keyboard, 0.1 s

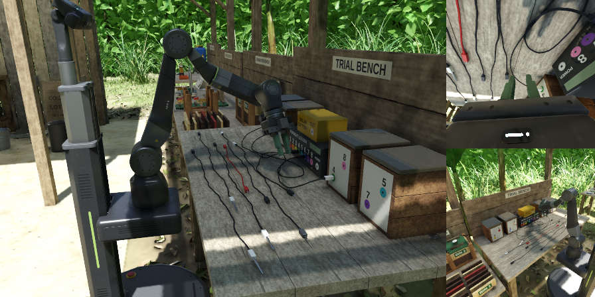R 206 399 1199, 21 91 -36, 86 0 51, 23. Base. Camera 512, -1 30 95, 100 3 0

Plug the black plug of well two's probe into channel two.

> f5 s28 e5
